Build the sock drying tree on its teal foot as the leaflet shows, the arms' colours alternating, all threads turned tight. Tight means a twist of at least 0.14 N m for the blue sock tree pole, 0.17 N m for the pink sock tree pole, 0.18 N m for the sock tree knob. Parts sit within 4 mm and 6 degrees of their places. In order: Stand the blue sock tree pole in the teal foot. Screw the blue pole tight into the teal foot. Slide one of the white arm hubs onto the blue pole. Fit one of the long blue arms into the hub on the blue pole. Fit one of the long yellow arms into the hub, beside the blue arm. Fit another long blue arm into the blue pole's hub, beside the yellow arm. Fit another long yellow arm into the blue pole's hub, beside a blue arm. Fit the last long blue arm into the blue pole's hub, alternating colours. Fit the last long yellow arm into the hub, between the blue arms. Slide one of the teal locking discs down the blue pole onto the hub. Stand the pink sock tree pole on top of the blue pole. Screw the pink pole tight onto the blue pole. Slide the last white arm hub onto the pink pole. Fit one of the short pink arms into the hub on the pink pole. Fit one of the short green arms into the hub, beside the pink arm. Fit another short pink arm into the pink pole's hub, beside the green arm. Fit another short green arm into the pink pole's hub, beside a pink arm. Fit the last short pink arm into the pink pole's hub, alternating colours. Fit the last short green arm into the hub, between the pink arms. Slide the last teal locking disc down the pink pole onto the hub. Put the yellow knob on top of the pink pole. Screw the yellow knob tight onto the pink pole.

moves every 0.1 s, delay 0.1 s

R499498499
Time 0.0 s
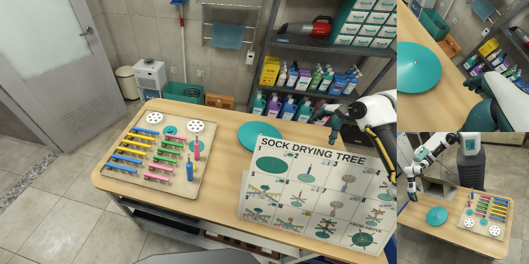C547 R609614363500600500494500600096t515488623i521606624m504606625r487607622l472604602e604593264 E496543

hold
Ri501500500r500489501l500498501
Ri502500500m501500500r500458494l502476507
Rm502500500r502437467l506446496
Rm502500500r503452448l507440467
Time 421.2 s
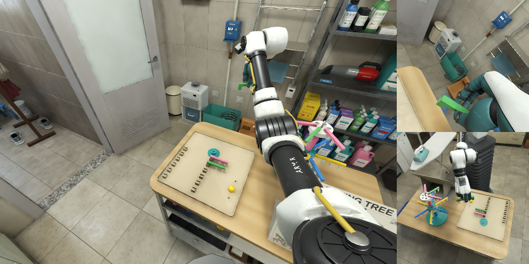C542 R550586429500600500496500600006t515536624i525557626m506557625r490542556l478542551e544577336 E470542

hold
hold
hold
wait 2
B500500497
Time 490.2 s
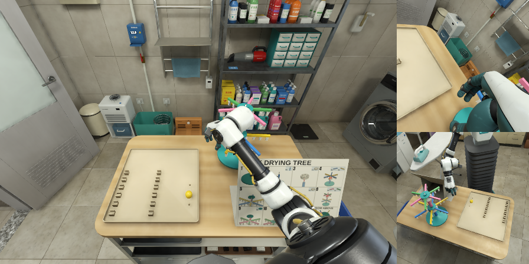C542 R508636380498600501447499585043t515518624i524576626m506576625r490540566l479539560e556621296 E470542

R466540467500481500500
R466541467500481499500
R466541467500481499500
R466541467500481499500
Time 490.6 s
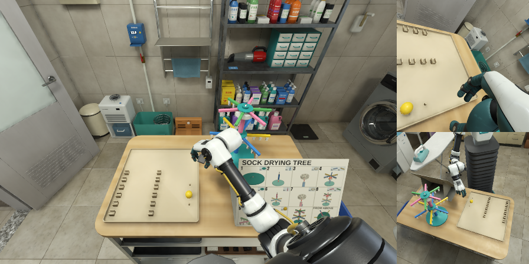C542 R496650370499600500430499571043t515518624i524576626m506576625r490540566l479539560e548628287 E470542

R468537469500482500500
R473530474500485500500
R482520483500490500500
R491510491500495500500
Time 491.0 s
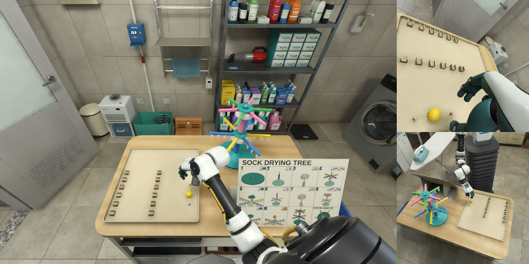C542 R485664359499600500416499554043t515518624i524576626m506576625r490540566l479539560e536633277 E470542

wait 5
R499499500
hold
hold
hold
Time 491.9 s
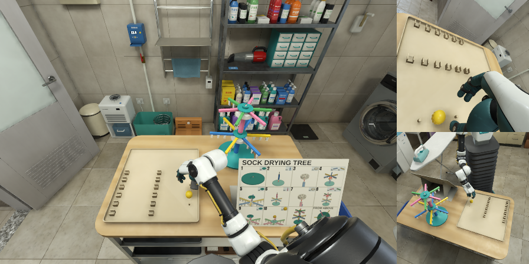C542 R484666358499600500414499551043t515518624i524576626m506576625r490540566l479539560e534634275 E470542

R499514500500500499500
R499529499
R499536498
R500530499
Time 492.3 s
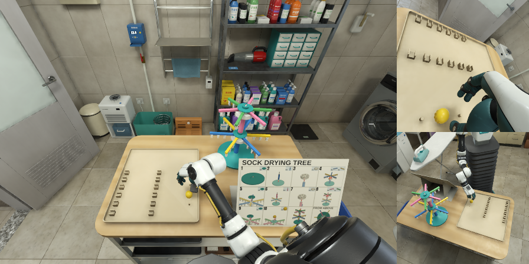C542 R484675358500600500414500551043t515518624i524576626m506576625r490540566l479539560e533634274 E470542

R500517499
R499506499
hold
hold
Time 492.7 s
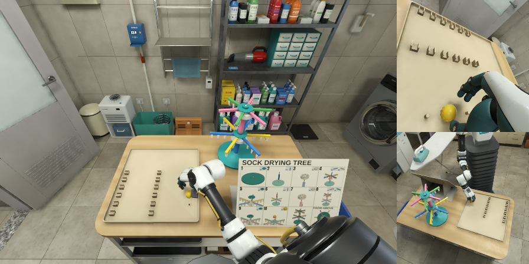C542 R484680358500600500414500551043t515518624i524576626m506576625r490540566l479539560e533634273 E470542

hold
R499512499
R499525499
R500528498
R500520499
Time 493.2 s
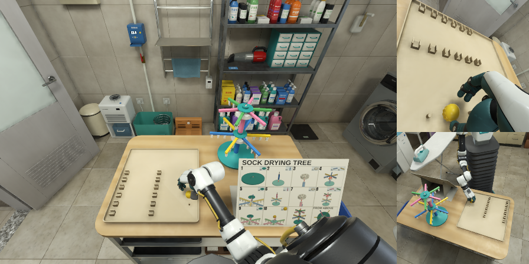C542 R484684358500600500414500551043t515518624i524576626m506576625r490540566l479539560e532634273 E470542

R500510499
R499504500
R499499500
hold
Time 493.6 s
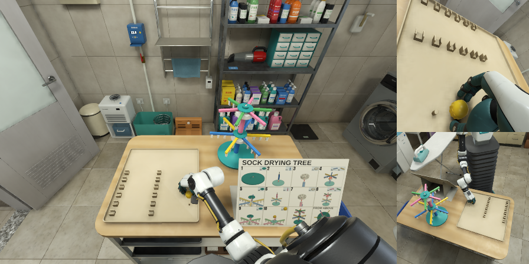C542 R484690358500600500414500551043t515518624i524576626m506576625r490540566l479539560e532634273 E470542

hold
Rt500505500i500493499m500495500
hold
Ri500494500m500495500
Rt500504500i500496500m500495500
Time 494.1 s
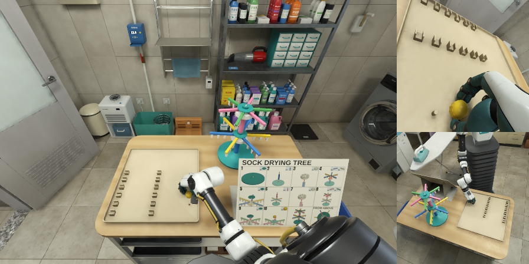C542 R484690358500600500414500551034t515522624i524570625m506572625r490540566l479539560e532634273 E470542

Ri500495500m500495500
Rt500504500i500495500m500495500
Rt500499500i499500500m500495500
Rt500504499i499498499m500498499
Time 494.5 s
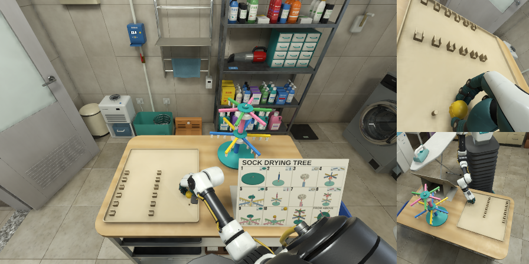C542 R484690358500600500414500551027t515524624i524566626m506567626r490540566l479539560e532634273 E470542

Rt501511498i499495499m500497498r500500498l500500498
Rt501514497i499494499m500496498r500500497
Rr500500497l501500497
Ri499493498m500494498r500500497
